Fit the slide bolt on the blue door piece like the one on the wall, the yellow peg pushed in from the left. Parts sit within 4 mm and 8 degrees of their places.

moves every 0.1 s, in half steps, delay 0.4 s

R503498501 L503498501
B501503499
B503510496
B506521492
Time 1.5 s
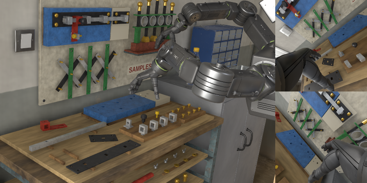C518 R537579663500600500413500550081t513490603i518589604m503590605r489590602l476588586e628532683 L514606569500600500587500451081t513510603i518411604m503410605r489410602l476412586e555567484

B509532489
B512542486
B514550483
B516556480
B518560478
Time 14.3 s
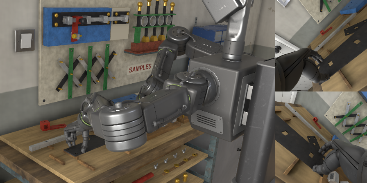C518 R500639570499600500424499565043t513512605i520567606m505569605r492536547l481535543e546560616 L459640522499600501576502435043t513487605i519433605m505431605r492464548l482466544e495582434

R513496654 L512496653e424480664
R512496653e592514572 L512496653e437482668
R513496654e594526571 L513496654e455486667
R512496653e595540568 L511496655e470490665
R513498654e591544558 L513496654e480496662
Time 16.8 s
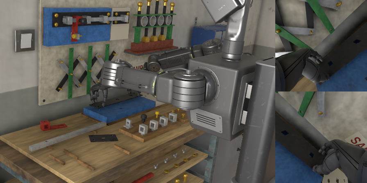C518 R505644689499600501424499565043t512513605i520567606m505569605r492536547l481535543e591574651 L465644642499600501576501435042t513487605i519433605m505431605r492464547l482465543e487585551

R500494493 L498496492
R499494491 L498496489
hold
R500494493
hold
hold
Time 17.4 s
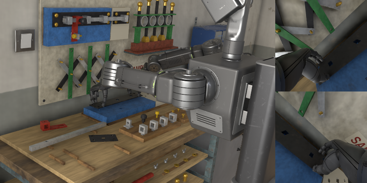C518 R505644689499600501424499565043t512513605i520567606m505569605r492536547l481535543e591575651 L465645642499600501576502435042t513487605i519433605m505431605r492464547l482465543e487585551

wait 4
R504502495 L502500496
R507508496498498501500 L504506495499500503500
R507514496 L505510497
R505512497 L504510495
R503508498 L504506495
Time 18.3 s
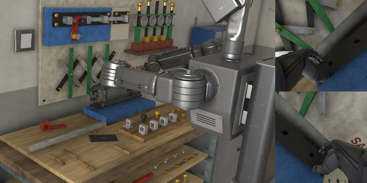C518 R505644689499600501424499565043t512513605i520567606m505569605r492536547l481535543e591574651 L465645641499600501576502435042t513487605i519433605m505431605r492464547l482465543e486585550

hold
hold
hold
R504500495500500500500t503533490 L501498495t502469491
Rt502525494i499488498m499487497r500500501l501500501 Lt502476494i500511499m500513497r499501501l500500501
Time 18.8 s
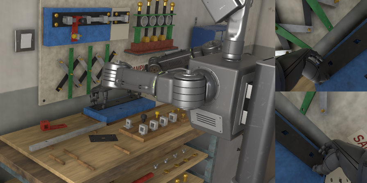C518 R506647689498600500423499564043t513512605i520567606m506569605r492536547l481535543e592576651 L465647641498600500576502435042t513487605i519433605m505431605r492464547l482465543e487586551

Rt500509499i500497500m500495499r500497503l501499505 Lt500492499i500503500m500505499r499501503l501502504
Rt500498500i500503500m500501500r500498505l500499504 Lt500503500i500498500m500500499r500503506
Rt500496500 L501498497t499505500i500497500m500499500r500502506l500501503
Rt500495500i500504500r500500503l501499503
Ri500502500m499501500 Lr500500502l500500501
Rt499496500r500500502 Lt500501500l500500501
R500498496r500500502l500500501 Lr500500501l500500501
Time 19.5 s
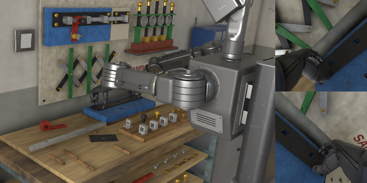C518 R506647689498600500423499564043t513512605i520567606m506569605r492534550l482534546e592576651 L465647641498600500576502435042t513487605i519433605m505432605r491465551l482466546e487586551

Ll500500501
hold
Rt500503500i500499500m500499500r500500499l500500499 Ll501500501
hold
Rr500501498l500501498 Lt500499500
R502496496t500503500i500499500m501498500 L501494495l500501501
R507478492e503486501 L507478492
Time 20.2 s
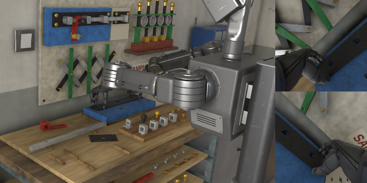C518 R506647689498600500423499564050t512508605i520570606m505570605r492534554l482533549e592576651 L465647641497600500576502435049t512492605i520430606m505430605r491467555l482466549e487586551

R514458485i500499500e515472503 L514456485
R537436467m500499500 L536436466e469448470
R560422447t500498500i500501500m500502500r500499502l500499502 L559422445501500497500
R577418433501500497500 L577420430
R583422427m500501500r500500502 L583424427498500497500
R571446438 L570448437498500497500
R554472453 L553474451
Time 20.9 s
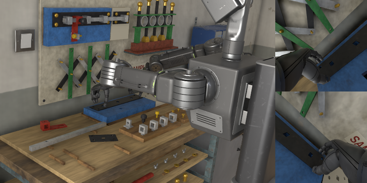C518 R508643687498600500423499564045t512511605i520569606m506568605r492534553l482534548e595572652 L467642640497600501576502435048t512491605i520430606m505430605r491467556l482467550e485583549

R531492470 L531492470
R516498484
hold
hold
hold
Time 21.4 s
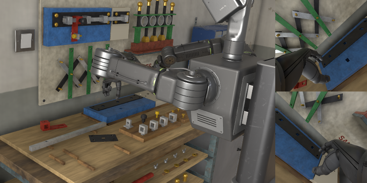C518 R521630676499600501423499564048t512509605i520570606m506570605r492534555l482533550e612566652 L481630628499600501576502435048t512491605i520430606m505430605r491467556l482467550e478573540

hold
hold
hold
L501500497
R499500498 L502500499
hold
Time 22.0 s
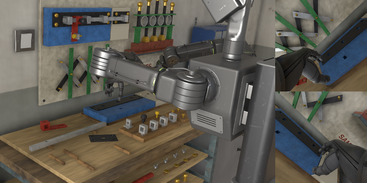C518 R523630674500600500423500564048t512509605i520570606m506570605r492534555l482533550e615566652 L483630626499600500576501435048t512491605i520430606m505430605r491467556l482467550e477573539

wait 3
B501504500
B505515500
B509529500
R493496492 B510535500
B508529501
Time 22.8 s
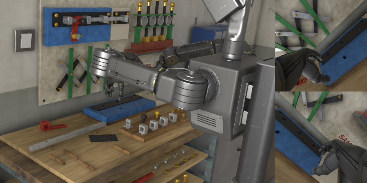C518 R523631674500600500423500564048t512509605i520570606m506570605r492534555l482533550e614566652 L483630627499600500576500435048t512491605i520430606m505430605r491467556l482467550e477573539

hold
R515500505498502501500
hold
hold
hold
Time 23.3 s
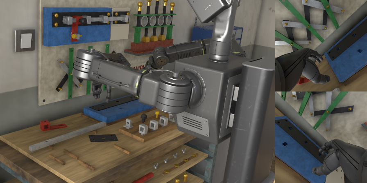C518 R509630665501600501423500564048t512509605i520570606m506570605r492534555l482533550e603566645 L469631618500600501576500435048t512491605i520430606m505430605r491467556l482467550e466573532

hold
hold
hold
hold
hold
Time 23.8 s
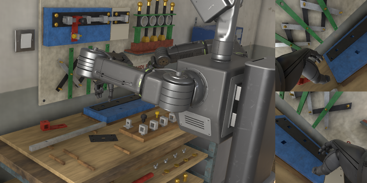C518 R512631667500600500424500565048t512509605i520570606m506570605r492534555l482533550e603566645 L472630619499600500576500435048t512491605i520430606m505430605r491467556l482467550e466573532

hold
hold
hold
hold
R494492478500504500500t500499500i500501500m500501500 L491488480e493484488
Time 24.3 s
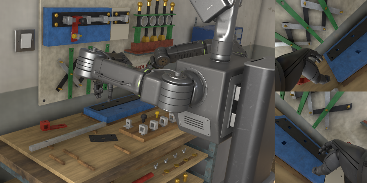C518 R512631667500600500424500565048t512509605i520570606m506570605r492534555l482533550e603566645 L472630619499600500576501435048t512491605i520430606m505430605r491467556l482467550e466573532

R484488456500508500500 L477480460e483466466
R470492420500514500500 L455478427e465462432
R459502392502520499500 L439484399e455472406
R451514371502524499500 L427492378e450482381
R446520363503526501500 L422494369e454492372
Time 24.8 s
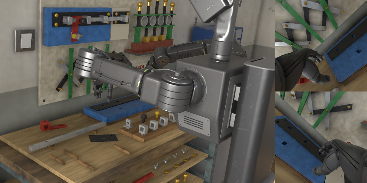C518 R511630666500600500424500565049t512509605i520570606m506570605r492534555l482533550e603566645 L471630618499600500576501435048t512491605i520430606m505430605r491467556l482467550e466573531

R446520358501526502500 L420496366e462496365
R446522358501526502500 L419496364e470502360
R447522355501526502500e360484458 L419496364
R447522355500528500500e347462436 L419498364
R445522356500528500500e342446414 L419496364
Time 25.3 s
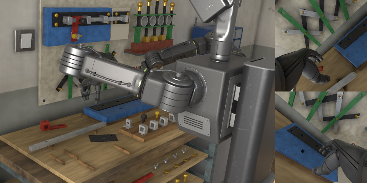C518 R503632645500600500434500575050t512508605i520571606m506571605r492534555l482533550e591564644 L458627599499600501576501435048t512491605i520430606m505430605r491467556l482467550e458567514

R446522358500528500500e343444392 L419496364
R447522360501528502500e355464385 L423498367
R450522361501528502500e364478373 L429500377
R450522361501528502500e381510382 L443508401
R451524362500526500500e395530385 L460518431
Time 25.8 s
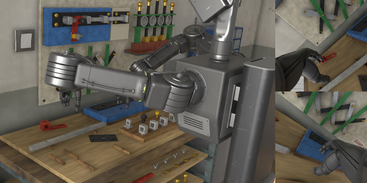C518 R492636618500600501448500586050t512508605i520571606m506571605r492534555l482533550e565560636 L442627573499600501576501435048t512491605i520430606m505430605r491467556l482467550e454568486

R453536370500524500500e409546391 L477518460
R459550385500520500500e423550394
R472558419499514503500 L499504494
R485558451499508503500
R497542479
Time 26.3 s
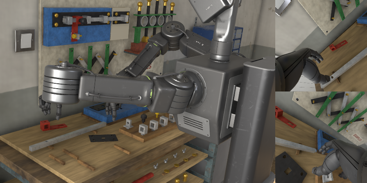C518 R481641591500600502465498594050t512508605i520571606m506571605r492534555l482533550e539556614 L430628553500600501576501435048t512491605i520430606m505430605r491467556l482467550e457570464

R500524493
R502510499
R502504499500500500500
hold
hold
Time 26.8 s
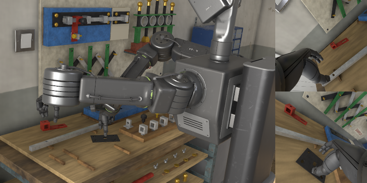C518 R476651579500600502473498596050t512508605i520571606m506571605r492534555l482533550e528565600 L429630552500600500576501435048t512491605i520430606m505430605r491467556l482467550e458571462

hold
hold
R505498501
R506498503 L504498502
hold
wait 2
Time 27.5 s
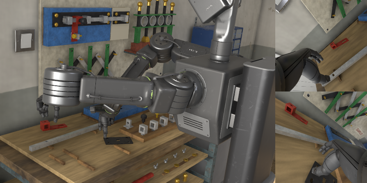C518 R476652578500600501473499596050t512508605i520571606m506571605r492534555l482533550e528566599 L429630552500600500576500435048t512491605i520430606m505430605r491467556l482467550e458571462

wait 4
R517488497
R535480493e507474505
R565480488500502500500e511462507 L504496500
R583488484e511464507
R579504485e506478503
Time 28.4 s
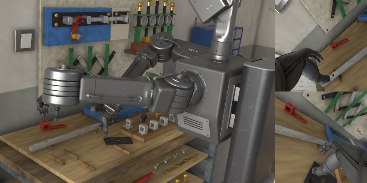C518 R477652579500600501473498596050t512508605i520571606m506571605r492534555l482533550e528566599 L429630552500600500576500435048t512491605i520430606m505430605r491467556l482467550e458571463

R563516489
R538516494
hold
hold
hold
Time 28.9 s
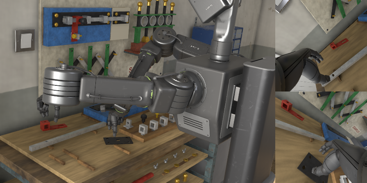C518 R487649577499600501473498596050t512508605i520571606m506571605r492534555l482533550e530561601 L429629552500600500576501435048t512491605i520430606m505430605r491467556l482467550e458571463

R504500500
hold
hold
hold
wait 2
R502508499
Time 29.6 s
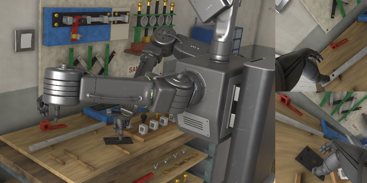C518 R491652576500600501473499596050t512508605i520571606m506571605r492534555l482533550e530561601 L429629552500600500576501435048t512491605i520430606m505430605r491467556l482467550e458571463

R502518499498502501500
R502528499
R502530499
R503522501
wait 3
Rt501499500m499501500
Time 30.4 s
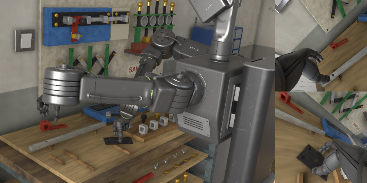C518 R491655576500600501474499597050t512508605i520571606m506571605r492534555l482533550e529564601 L429629552500600500576501435048t512491605i520430606m505430605r491467556l482467550e458571463

hold
Rt501503500i500501500
Rt500509500
Rt500507500i500497500m500496500
Rt501507500i500496500r500500499l500500499
Rt501507500i500495500r500500498
Rm500496500l501501498
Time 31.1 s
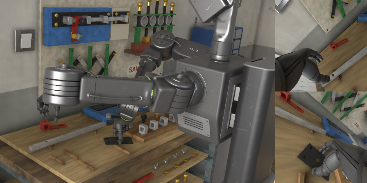C518 R491657576499600500474499597052t512508604i520572606m505572605r492534555l482533550e529565601 L429629552500600500576500435048t512491605i520430606m505430605r491467556l482467550e458571463

hold
Rt501508499i499495499m500495499r500500499
Rt501509499i499495499m500495499
Rt501510499i500494500m500494499r500500499
hold
Rt501512498i500495500m500493499r500501499l500500499 L501498502m500501500
Rt501514498i499494499m500492499r499501499 L500492507501494502500
L497488515503486501500
Rt501516497i499493499m500491498r500500499l500500499 L493492527507474500500
R503502501t501517497m500490498 L489502537509464499500
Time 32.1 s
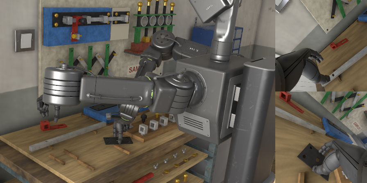C518 R491656576499600501474499597043t513512604i520567605m505569605r492534553l483534548e529564601 L429629552500600500576501435048t512491605i520430606m505430605r491467556l482467550e458571463

Rt502519497i499492499r500500499 L487512545510456501500
L484518548510452501500
Rt502521496i499491499m500489498r500500499l500500499 L485520550510450501500
R503498501t502522495i499490499m500488497 L485520550512448500500
R502490499t502523495r500501499 L486520552512448500500
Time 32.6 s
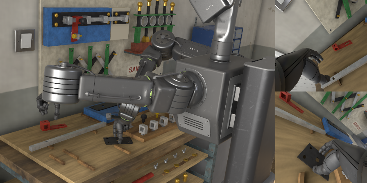C518 R491656576499600501474499597043t512512604i520567605m505569605r492535551l482534546e529564600 L428629555499600503583502444048t512491605i520430606m505431606r491467556l482467550e457571466

R502476499t502525494i499489498m500487497r500501499l500501499 L486520552512448500500
R503448501e511462503 L486518552511450503500e494508586
R505422504t503527493i499488498m500486497r500500499e521440509 L487520549511450503500e496498590
R507408533500494500500e539430535 L487518549511450503500e504490595
R510410566500486500500t504529492i499487498m499484496r500500499e558430561 L487518549510450501500e509488596
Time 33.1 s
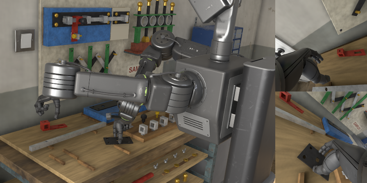C518 R491656576499600501474499597043t512512604i520567605m505569605r492535550l482534545e529564601 L425633565498600509596504474048t512491605i520430606m505431606r491467556l482467550e453573480

R515432607500478500500e575434579 L485518550512450500500e514490600
R519458632500474500500t504531491i499485498m499483496l500500499e586448589 L486520552510450501500e519494600
R521478649500470500500t504532490i499485497m500483495r500501499e593464594 L485520550511448503500e527500602
R522488654500468500500t504533490i499484497m500482495e600476593 L485518550511450503500e529504603
R523490655500468500500e611498600 L487518549511450503500e535510600
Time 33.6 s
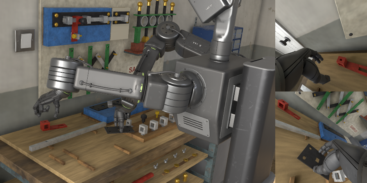C518 R492643579500600501472499596043t511513604i520566605m505569605r492535549l482535544e534554605 L421637574494599515600505508048t512491605i520430606m505431606r491467556l482467550e453573497

R524492654500468500500e625528608 L488520546510454501500e537516596
R524492657501468502500e636556611 L491524537508462502500e536524578
R524494657503468501500e642574603 L494528526507474500500e528528560
R525494659503468501500e640586586 L499522514
R524494657503468501500e633586566 L500514504503492501500
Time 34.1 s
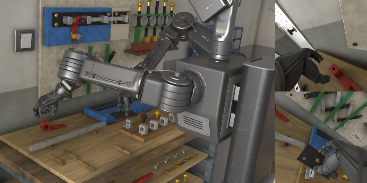C518 R495638606500600500454500589042t510513605i521566605m506569605r492536548l482535543e552547622 L418641585488597519591504540048t512491605i520430606m505431606r491467556l482467550e458572516

R523492655503468501500e615576547
R523494648503470501500e588550528
R519498625503476501500 L501500497500500500500
R516502595503482501500
R508500558501488502500
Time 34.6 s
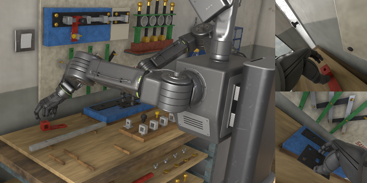C518 R499637636500600500436500577042t510513605i521566605m506569605r492536548l482535543e578559641 L416646590484597520583502556048t512491605i520430606m505431606r491467556l482467550e462576526

hold
hold
hold
R502498499
hold
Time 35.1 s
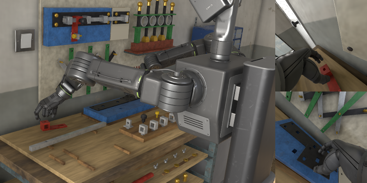C518 R502637660500600500425499566042t510513604i521565605m506569605r492536548l482535543e591566645 L416646590484597520582502557048t512491605i520430606m505431606r491467556l482467550e463576527

R501498497
hold
R499496494 L500498496
R498496492 L499498494
hold
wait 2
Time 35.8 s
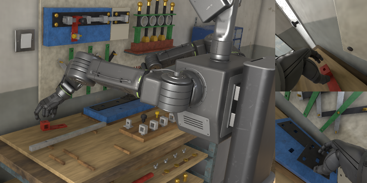C518 R502637661499600500424499565042t510513604i521565605m506569605r492536548l482535543e592566645 L416646590484597520582502557048t512491605i520430606m505431606r491467556l482467550e463576527

hold
R501498497
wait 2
L501514495t500496500i500504500m500505500
L501530495
L502542492t500495500i500505500m500506500
L500544493503498501500t500496500i500505500m500506500
L500532493t500496500i500505500m500506500
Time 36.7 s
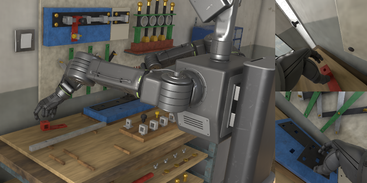C518 R502637661499600500424499565042t510513604i521565605m506569605r492536548l482535543e591566645 L416646590484597520582502557048t512491605i520430606m505431606r491467556l482467550e462576526

Lt500496500i500506500m500506500
L502506496500500500500t500496500i500506500m500506500
Lt500495500i500506500m500501500
Lt500499500i500506500
Lt500496499i500502499m500503499
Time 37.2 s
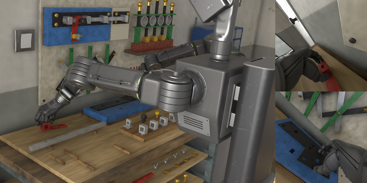C518 R502637661499600500424499565042t510513604i521565605m506569605r492536548l482535543e591566645 L416653589484597520582502557034t513485605i520437606m505440606r491467556l482467550e463580527

Lt501489497i500505498m500508497r500499499l500500499
Lt501482496i499508498m500509497r500500497l501500498
L501496497t501480495i499509498m499509497
L501488497m499509497r500500498l501499498
L500476496r500500498l501500498
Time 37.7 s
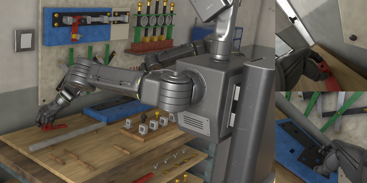C518 R502637661499600500424499565042t510513604i521565605m506569605r492536548l482535543e591566645 L416653589484597520582502557027t513483605i520443606m505443606r491467556l482467550e463581527

L500454493500504500500t502481495r500500498l500500498
L502434487500508500500
L506432474500522500500r500500498l500500498
L508442461502534499500e471442426
L510460450502544499500r500500498l500499498
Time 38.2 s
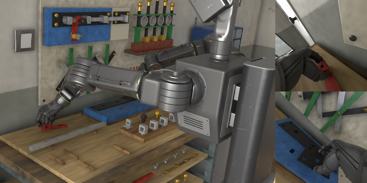C518 R502637661499600500424499565042t510513604i521565605m506569605r492536548l482535543e591566645 L416653589484597520582502557025t512482605i520444606m505444605r492466552l483467547e463580527

L511470443502548499500
L512476440500550500500
L513478442500552500500r500499499l500499499
L513482442499552498500
L514482444499552498500e487502394
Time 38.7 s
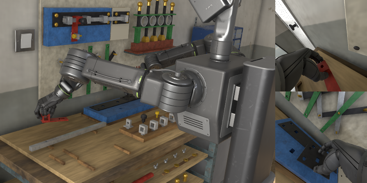C518 R502637661499600500424499565042t510513604i521565605m506569605r492536548l482535543e591566645 L416642585486596523590502545025t512482605i520444606m505444605r492467549l482467544e458571516

L511480443499552498500e493504396
L511480443500552500500t503481495r500499499
L511480443500552500500
L514480444502552499500e508516401
L514480444502552499500
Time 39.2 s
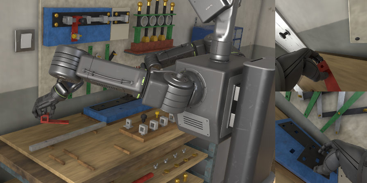C518 R502637660499600500424499565042t510513604i521565605m506569605r492536548l482535543e591566645 L418639574495597526599502512025t512482605i520444606m505444605r492466548l482465543e454566496

L512480445500552500500
L511480443500552500500
L512480445500552500500
L511480447500550500500e522514430
L510482450500548500500
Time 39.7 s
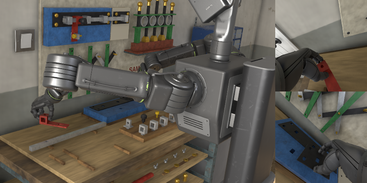C518 R502637660499600500424499565042t510513604i521565605m506569605r492536548l482535543e591566645 L421635564504597526597502478025t513482605i520444606m505444605r492465547l482465543e455568476

L508486458500540500500
L507494468500530500500
L507496480500520500500
L505498488
hold
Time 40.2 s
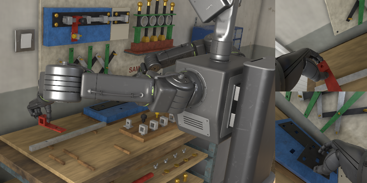C518 R501637660499600500424499565042t510513604i521565605m506569605r492536548l482535543e591566645 L423632553512597522585502447025t513482605i520444606m505444605r492465547l482465543e459570461

hold
hold
hold
hold
hold
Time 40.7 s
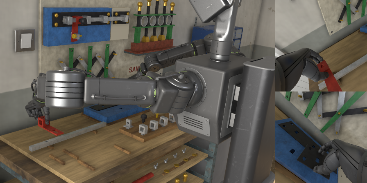C518 R501637660499600500424499565042t510513604i521565605m506569605r492536548l482535543e591566645 L423632549515597521576502435025t513482605i520444606m505444605r492465547l482465543e460571456

L504496502
hold
Lt501481495i498509497r499499500
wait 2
B499497500
B497488500
B495476500
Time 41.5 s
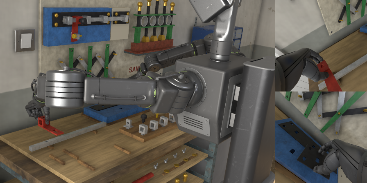C518 R501637660499600500424499565042t510513604i521565605m506569605r492536548l482535543e591566645 L424632549516597520576502435025t513482605i520444605m505444605r492465547l482465543e460571456

B492463500
B489452500
L509494504 B487443501
B486438501
B486436501
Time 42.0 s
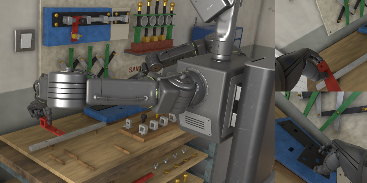C518 R504637662500600501424499565042t510513604i521565605m506569605r492536548l482535543e595566648 L426632551516596521576501435025t512482605i519444605m505444605r491464547l482465543e464571459

B486437500
B487440500
B488447500
B490456500
B493467500
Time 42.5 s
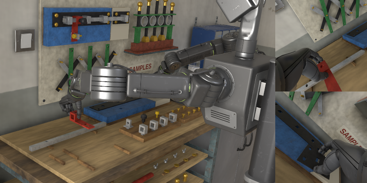C518 R529637681499600500424499565042t510513604i521565605m506569605r492536548l482535543e618566666 L451632570515597520576502435025t512482605i519444605m505444605r491464547l482465543e488571477

B496480500
hold
hold
hold
hold
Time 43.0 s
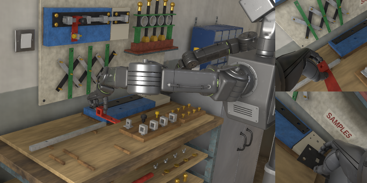C518 R550637697499600500424499565042t510513604i521565605m506569605r492536548l482535543e639566682 L473631586515597520576502435025t512482605i519444605m505444605r491464547l482465543e509571493

hold
hold
hold
hold
R482492506
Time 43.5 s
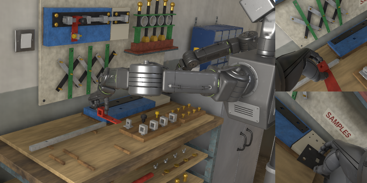C518 R550637698499600501424499565042t510513604i521565605m506569605r492536548l482535543e641566683 L473632586516597521576501435025t512482605i519444605m505444605r491464547l482465543e510571494

R462492518
R428500535
R401514548
R384526555e371536468
R383532554
